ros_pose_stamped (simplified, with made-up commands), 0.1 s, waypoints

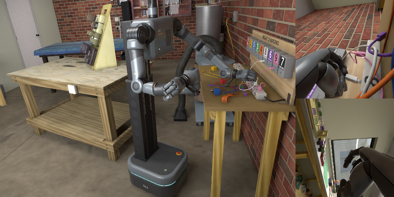R 383 -489 1055, -59 -65 -49, 45 -76 47, 16, tips 17 24 107, 26 69 109, 6 44 75, -13 40 67. L 667 255 941, 90 22 -38, -42 67 -61, 0, tips 13 -40 107, 24 -51 110, 6 -44 64, -13 -42 57. Base. Camera 844 -1241 1438, -54 75 -39, 83 56 -8
right_pose: {position: {x: 0.3835, y: -0.4890, z: 1.0549}, orientation: {x: 0.855, y: 0.114, z: -0.387, w: 0.326}}
right_gripper: {position: 0.0160}
right_thumb: {thumb_x: 0.0172, thumb_y: 0.0238, thumb_z: 0.1073}
right_index: {index_x: 0.0260, index_y: 0.0690, index_z: 0.1087}
right_middle: {middle_x: 0.0056, middle_y: 0.0437, middle_z: 0.0749}
right_ring: {ring_x: -0.0131, ring_y: 0.0402, ring_z: 0.0669}
left_pose: {position: {x: 0.6667, y: 0.2551, z: 0.9408}, orientation: {x: -0.387, y: 0.734, z: -0.133, w: 0.542}}
left_gripper: {position: 0.0000}
left_thumb: {thumb_x: 0.0129, thumb_y: -0.0405, thumb_z: 0.1067}
left_index: {index_x: 0.0243, index_y: -0.0513, index_z: 0.1096}
left_middle: {middle_x: 0.0056, middle_y: -0.0443, middle_z: 0.0643}
left_ring: {ring_x: -0.0135, ring_y: -0.0420, ring_z: 0.0574}
base: {forward: 0.0000, left: 0.0000, turn_left: 0.000}

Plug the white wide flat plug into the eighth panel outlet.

right_pose: {position: {x: 0.3847, y: -0.4876, z: 1.0557}, orientation: {x: 0.853, y: 0.121, z: -0.389, w: 0.325}}
right_gripper: {position: 0.0165}
right_thumb: {thumb_x: 0.0172, thumb_y: 0.0239, thumb_z: 0.1073}
right_index: {index_x: 0.0257, index_y: 0.0694, index_z: 0.1087}
right_middle: {middle_x: 0.0056, middle_y: 0.0441, middle_z: 0.0746}
right_ring: {ring_x: -0.0131, ring_y: 0.0402, ring_z: 0.0670}
left_pose: {position: {x: 0.6649, y: 0.2604, z: 0.9276}, orientation: {x: -0.382, y: 0.742, z: -0.125, w: 0.537}}
left_thumb: {thumb_x: 0.0201, thumb_y: -0.0555, thumb_z: 0.0970}
left_index: {index_x: 0.0232, index_y: -0.0331, index_z: 0.0956}
left_middle: {middle_x: 0.0056, middle_y: -0.0443, middle_z: 0.0642}
left_ring: {ring_x: -0.0134, ring_y: -0.0420, ring_z: 0.0573}
base: {forward: 0.0000, left: 0.0000, turn_left: 0.001}
